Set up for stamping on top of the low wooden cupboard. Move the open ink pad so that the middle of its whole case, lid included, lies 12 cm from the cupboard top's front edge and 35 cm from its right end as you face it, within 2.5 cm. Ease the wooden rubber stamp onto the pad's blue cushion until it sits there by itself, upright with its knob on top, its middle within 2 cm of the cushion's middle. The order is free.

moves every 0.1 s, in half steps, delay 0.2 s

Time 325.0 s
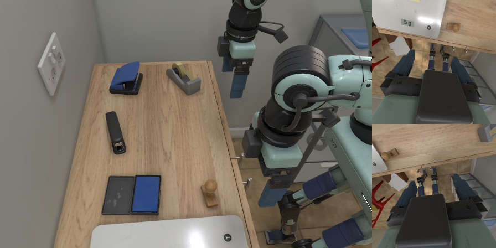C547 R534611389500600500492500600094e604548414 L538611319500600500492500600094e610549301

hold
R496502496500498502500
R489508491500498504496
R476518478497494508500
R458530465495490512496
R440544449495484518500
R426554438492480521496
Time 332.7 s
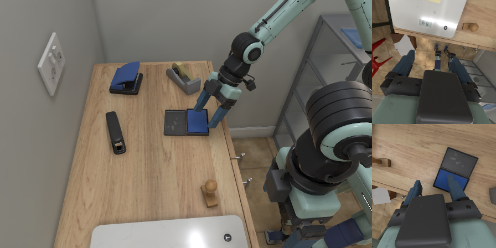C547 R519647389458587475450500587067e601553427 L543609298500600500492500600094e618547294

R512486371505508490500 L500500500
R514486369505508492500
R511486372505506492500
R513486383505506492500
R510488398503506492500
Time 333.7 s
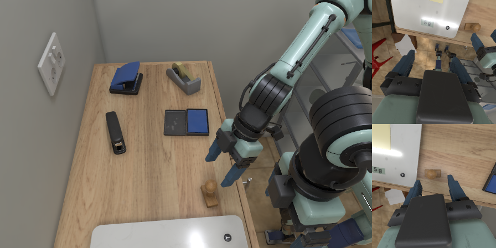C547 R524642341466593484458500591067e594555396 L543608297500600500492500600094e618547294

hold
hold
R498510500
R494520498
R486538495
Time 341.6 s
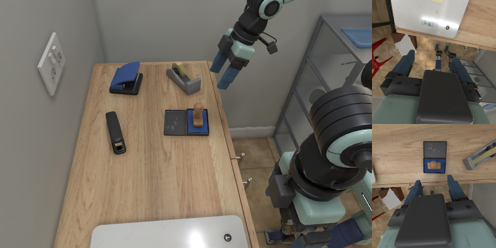C547 R528622407463593493481500598066e618543428 L543608297500600500492500600094e618547294

hold
hold
hold
hold
hold
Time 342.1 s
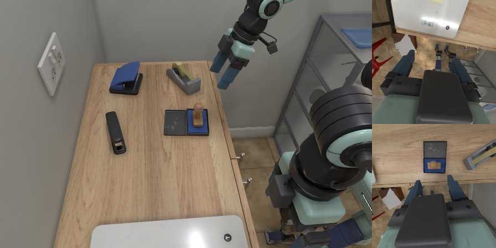C547 R528622407463593493481500598066e618543427 L543608297500600500492500600094e618547294

hold
hold
hold
hold
hold
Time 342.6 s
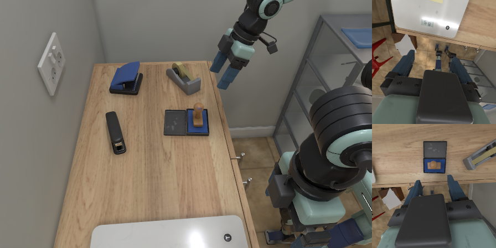C547 R528623407463593493481500598066e618543427 L543608297500600500492500600094e618547294

done
